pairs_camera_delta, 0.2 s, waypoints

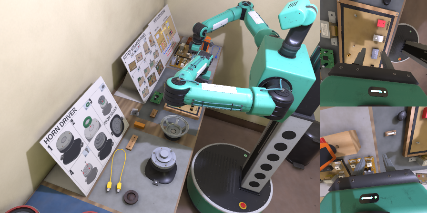R 217 -310 1639, -12 73 67, -29 62 -73, 54. L 211 -115 1437, -7 63 78, 95 29 -15, 48. Base. Camera 950, 12 -73 -67

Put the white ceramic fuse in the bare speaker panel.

R: position x=+13 y=+50 z=-18 rotation rx=-0.1 ry=+0.4 rz=+0.3 | L: position x=-26 y=+9 z=-45 rotation rx=-1.0 ry=-0.5 rz=+0.3 | base forward=+0 left=+0 turn_left=+0.0
